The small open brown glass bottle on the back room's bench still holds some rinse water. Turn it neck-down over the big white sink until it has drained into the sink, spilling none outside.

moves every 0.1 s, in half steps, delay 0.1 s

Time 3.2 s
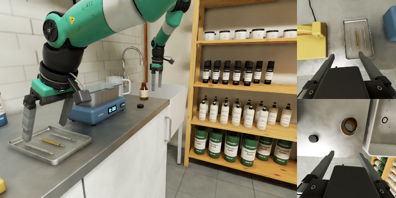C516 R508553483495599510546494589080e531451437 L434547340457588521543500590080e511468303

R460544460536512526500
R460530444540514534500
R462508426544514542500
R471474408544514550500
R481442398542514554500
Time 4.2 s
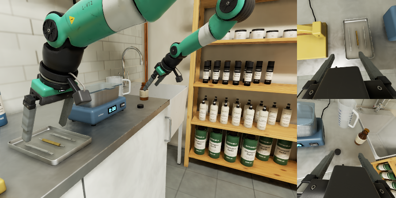C516 R501537451449565556568490573080e567465377 L434547340457588521543500590080e511468303

R514366430516500544500
R510386444512498536500
R508416460508498526500
R502450478
hold
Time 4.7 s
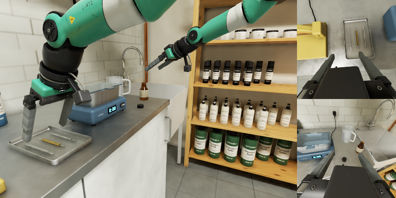C516 R503516441437548560569500573080e581457366 L434547340457588521543500590080e511468303

hold
hold
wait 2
B499497503
B496490509
B492480518
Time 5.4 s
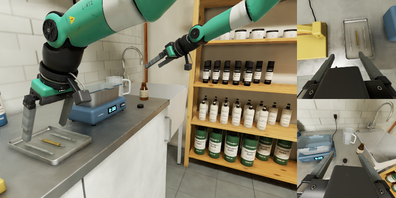C516 R503515441435547560568500574080e582456367 L435546340456588520542500591080e512468304

B488470527
B485461536
B483453543
B481446548
B479440553
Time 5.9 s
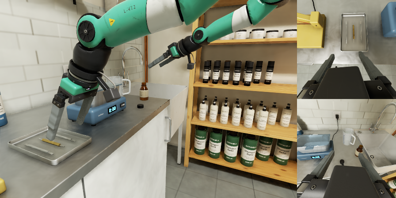C516 R506515451429547552559500581080e595456390 L450546342455588515532500595080e534468318

B478436557
B477434560
B477434560
B477434560
B478436558
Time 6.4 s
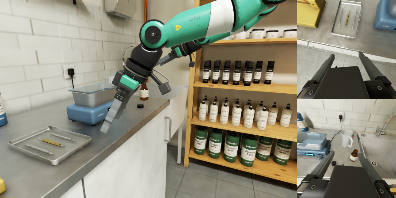C516 R509515470420547536541500591080e609456429 L477547352452588506511500599080e565468346

B479439555
B480444550
B482451545
B485458538
B488467531
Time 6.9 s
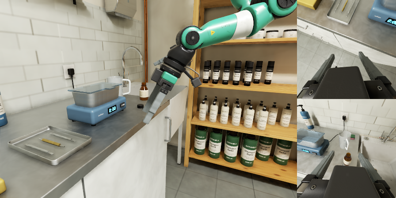C516 R508515487414547520523500597080e614456464 L498547366452588497493500600080e585468374

B491476522
B494486513
hold
R500500498
hold
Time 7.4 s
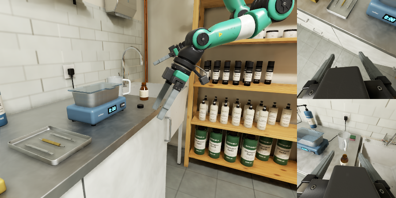C516 R507515492413547515517500598080e614456472 L504547370452588494487500599080e589468381

hold
hold
hold
R500504500 L500504500
R500514500e500514500 L500514500e500514500
R500528500e500530500 L500528500e500530500
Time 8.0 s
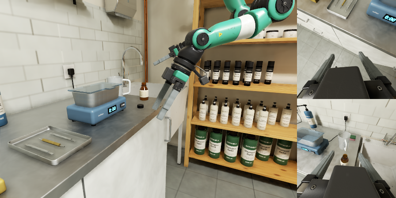C516 R507515492413547515518500598080e614457472 L504547370452588494487500599080e589468381

R500546500e500546500 L500546500e500546500
R500558500e498554500 L500558500e498552500
R500566500e496558502 L500566500e496554500
R500564500e496558502 L500566500e496554500
R500560500e498556500 L502560500e498554500
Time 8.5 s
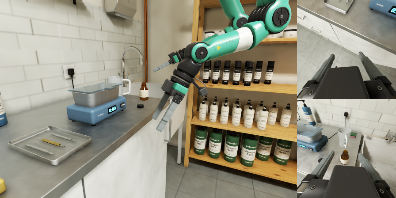C516 R507527492413547515518500598080e613467472 L504559370452588494487500599080e588478381

R500554500e500554500 L500554500e500554500
R500554500e500554500 L500552500e502554500
R500554500e500554500 L500554500e500554500
R500554500e500554500 L500554500e500554500
R500554500e500554500 L500554500e500554500
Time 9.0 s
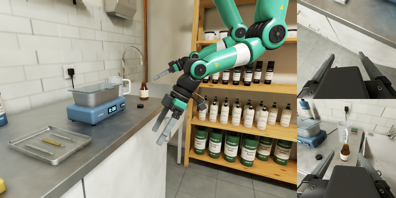C516 R507538492413547515518500598080e613478472 L504570370452588494487500599080e588489381

R500552500e502554500 L500552500e502554500
R500554500e500554500 L500554500e500556500
R500554500e500554500 L500554500e500556500
R500554500e502554500 L500554500e502554500
R500548500e502552500 L500548500e504554500
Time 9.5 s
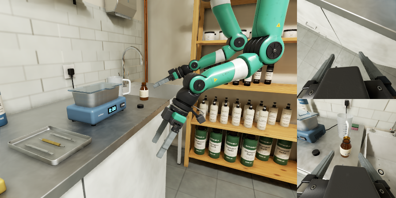C516 R507550492413547515518500598080e613490472 L504582370452588494487500599080e588501381

R500538500e506548498 L500538500e506552500
R500524500e506532498 L500524500e506536500
hold
hold
hold
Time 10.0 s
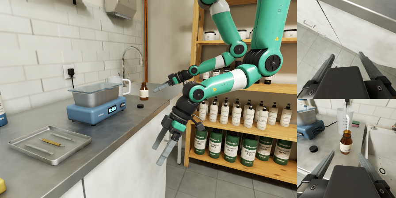C516 R507554492413547515518500598080e614496472 L504586370452588494487500599080e589507381

R478512504
R454522506 L500500500
R426532510
R412536511
R410534513
R416526513
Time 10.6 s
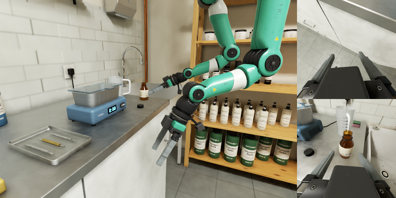C516 R494560494413547515517500599080e601502475 L504586370452588494487500599080e589507381

R434518512
R454510510
R474506506
hold
hold
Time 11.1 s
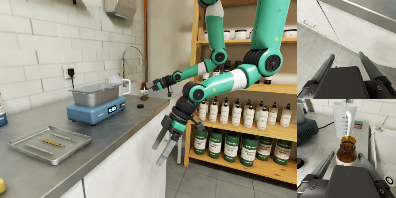C516 R484562496413547515517500598080e592505477 L504586370452588494487500599080e589507381

R500500500
hold
hold
R500500500500500500464
hold
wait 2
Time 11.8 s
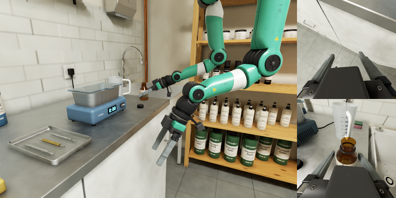C516 R484562496413547515518500598056e592505477 L504586370452588494487500599080e589507381

hold
hold
R500492500
R500478500500500502500
R500458500502500506500
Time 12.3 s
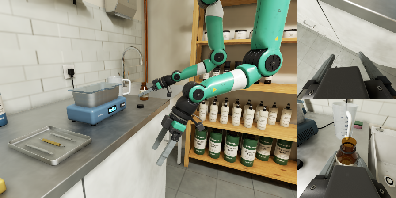C516 R484561496413547515518500598055e592505477 L504586370452588494487500599080e589507381

R498438500502500510500
R498430500502500512500
R498434500502498514500
R498452500
R498472500502500508500
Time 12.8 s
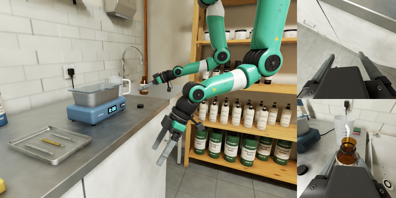C516 R484550496410541516517500599055e597504476 L504586370452588494487500599080e589507381

hold
R500496500
hold
hold
R506494516502504508500
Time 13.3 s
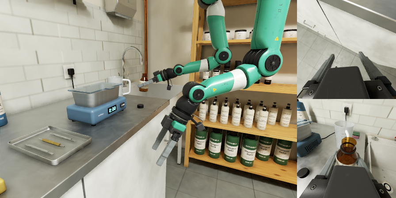C516 R484548496409539516517500598055e597504476 L504586370452588494487500599080e589507381

R512490538504512516500
R524482574506524524500
R531478606506536526500
R539472640502548528500
R545470664494556532500
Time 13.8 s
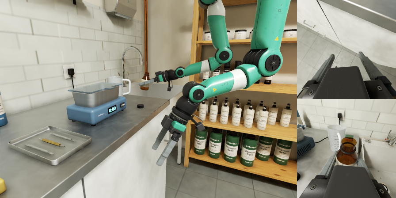C516 R487545507408527529530500595055e597503472 L504586370452588494487500599080e589507381

R549470680480562540500
R549472686468564550500
R547476680454560560500
R541480664446552572500
R535484636437540584500
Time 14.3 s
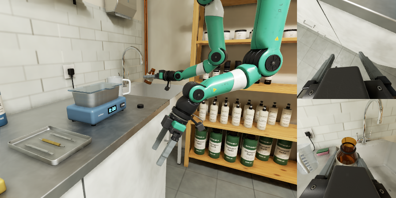C516 R496539541421509561560532573055e585506471 L504586370452588494487500599080e589507381

R527490604431528594500
R518492566425516602500
R508494534419504605500
R504494512417494609500
R500494504417488611500
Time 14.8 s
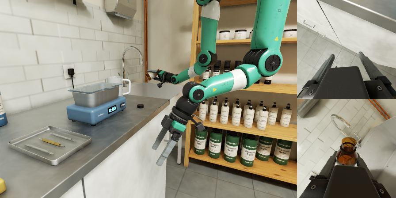C516 R500537558431494572524592531055e577507478 L504586370452588494487500599080e589507381

R500496500417486609500
R500496500417482607500
R500496500419480603500
R500496500423478598500
R500496500429478590500
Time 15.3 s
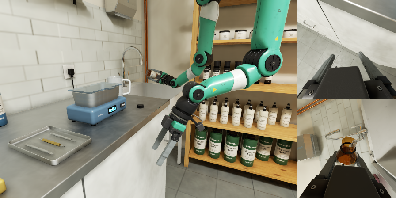C516 R500537558432483571452584474055e573507482 L504586370452588494487500599080e589507381

R500496500435480582500
R500498500444482570500
R500498500454484560500
R500498500466488544500
R500498500476490530500
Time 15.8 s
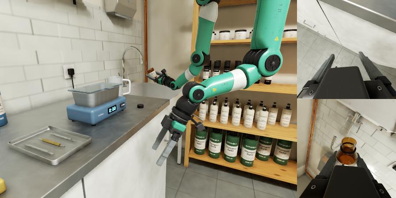C516 R500536558433477571426531440055e570507484 L504586370452588494487500599080e589507381

R500500500486494516500
hold
hold
hold
hold
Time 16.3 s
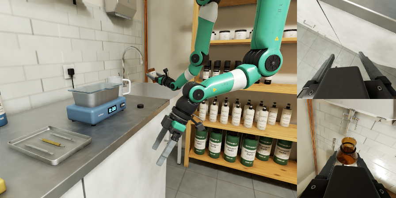C516 R500536558433476570426519436055e570507485 L504586370452588494487500599080e589507381

hold
hold
hold
hold
hold
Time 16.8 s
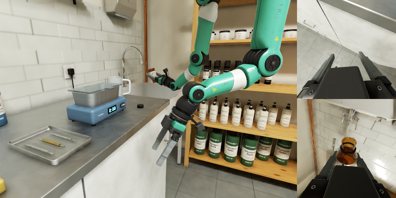C516 R500536558433476570426519436055e570507485 L504586370452588494487500599080e589507381

hold
hold
hold
hold
hold
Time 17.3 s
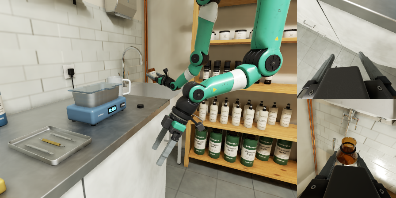C516 R500536558433476570426519436055e570507485 L504586370452588494487500599080e589507381

hold
hold
R500500500504502494500
R500500500510504486500
R498502500520508468500
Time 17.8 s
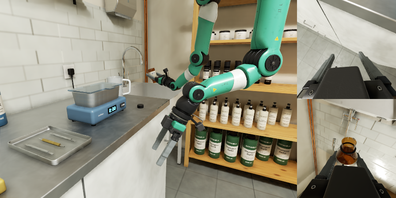C516 R500536558433476570426521436055e570507484 L504586370452588494487500599080e589507381

R498502502530512452500
R498504502540514434500
R500504500550516422500
R500506500559514408500
R500506498565512396500
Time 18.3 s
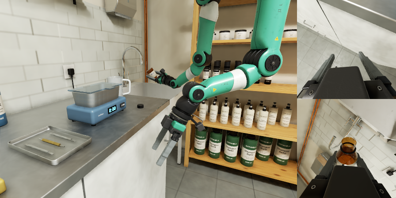C516 R500537558432485572438563454055e575507480 L504586370452588494487500599080e589507381

R498506492573508386500
R498506482577500380500
R492508458581488379500
R488508436583478381500
R483508416579468390500
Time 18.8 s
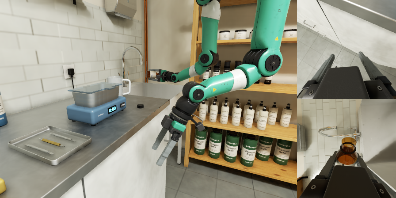C516 R499538555429505570508600501055e582507472 L504586370452588494487500599080e589507381

R481508408573462404500
R479508406565460418500
R481510412554462434500
R481514418546462448500
R480516422540464456500
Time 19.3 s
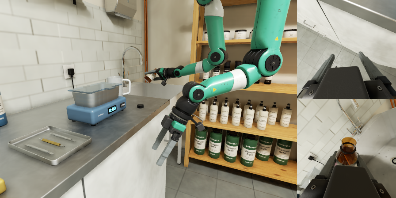C516 R496540537421522557556565552055e591504468 L504586370452588494487500599080e589507381

R480518424538462460500
R475526406544452456500e524496510 Le500500500
R469540380552438450500e524498518
R465554364552430450500e520510526
R463558362546430456500
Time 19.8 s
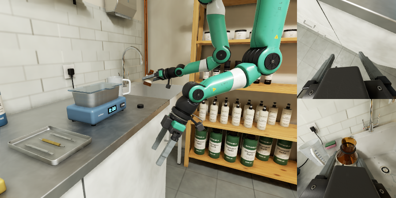C516 R491546518415533540549525584055e596503471 L504586370452588494487500599080e589507381

R463560378532440466500
R467560396518454476500
R476556426508470484500
R486548454502484490500
R492538478498492494500
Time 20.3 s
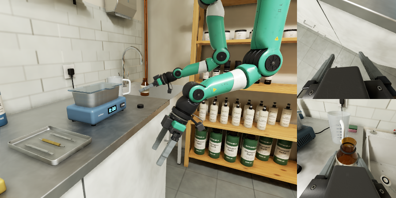C516 R485558497412545517519500598055e593505476 L504586370452588494487500599080e589507381

R498526490
R498516498
R500508500500500500500
hold
hold
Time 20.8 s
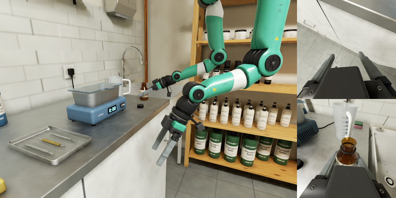C516 R484562496413547515517500599055e592505477 L504586370452588494487500599080e589507381

hold
hold
R500500500
hold
hold
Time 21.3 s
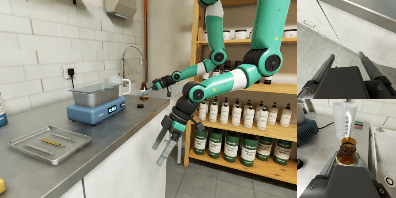C516 R484562496413547515517500599055e592505477 L504586370452588494487500599080e589507381

hold
hold
hold
hold
hold
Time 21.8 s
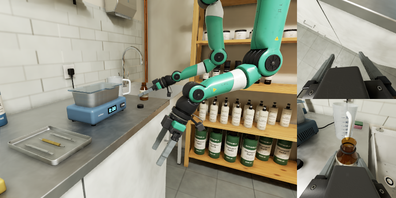C516 R484562496413547515517500599055e592505477 L504586370452588494487500599080e589507381

R500500500500500500525
hold
hold
hold
R502500500
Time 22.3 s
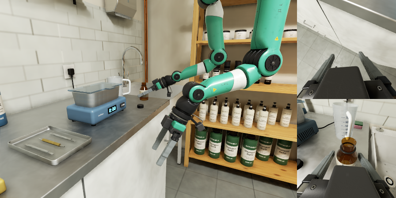C516 R484562496413547515517500599080e592505477 L504586370452588494487500599080e589507381

R518496496
R540492492
R570480486
R592466483
R606454481
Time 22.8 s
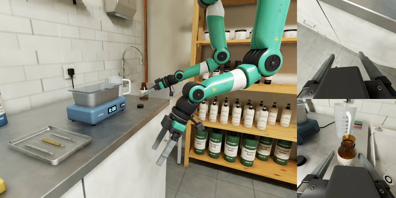C516 R491560494413547515517500599080e601502475 L504586370452588494487500599080e589507381

R610448481
R596452485
R574458486
R544472492
hold
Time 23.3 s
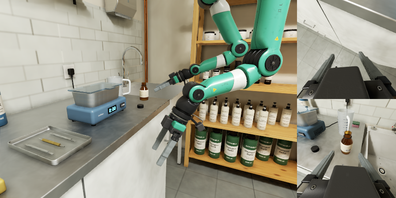C516 R511551491413547515517500599080e619493473 L504586370453588494487500599080e589507381

hold
hold
hold
hold
hold
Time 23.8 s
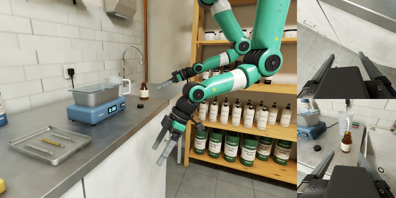C516 R512550491413547515517500599080e619492472 L504586370452588494487500599080e589507381

hold
hold
hold
hold
hold
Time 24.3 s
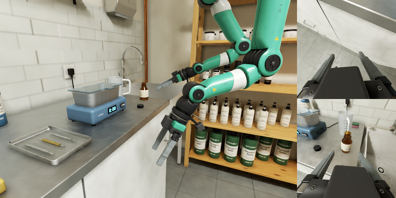C516 R512550491413547515517500599080e619492472 L504586370452588494487500599080e589507381

hold
hold
hold
hold
hold
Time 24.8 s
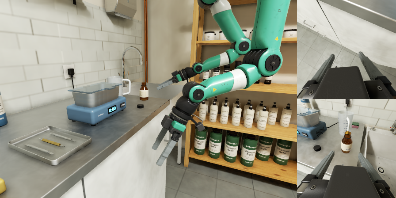C516 R512550491413547515517500599080e619492472 L504586370452588494487500599080e589507381

hold
hold
hold
hold
hold
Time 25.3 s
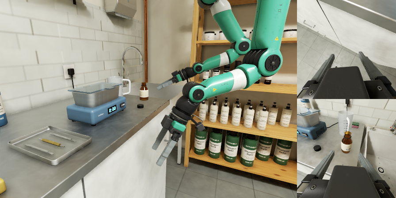C516 R512550491413547515517500599080e619492472 L504586370452588494487500599080e589507381

done
